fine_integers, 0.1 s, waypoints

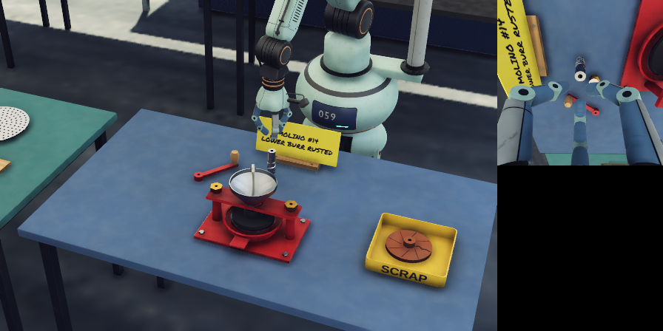R 398 -97 956, -1 0 -100, 86 -50 0, 23, tips 0 -25 145, 14 8 144, -15 9 143. Base. Camera 2041 475 2047, -77 -30 -57, -36 93 0
39825,-9677,95561,-27233,-15636,93,2296,0,-2489,14451,1431,827,14354,-1469,858,14335,0,0,0

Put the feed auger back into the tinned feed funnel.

39824,-9677,94061,-27233,-15633,95,3738,0,-2713,14704,2377,1395,14679,-2382,1302,14660,28,34,-3
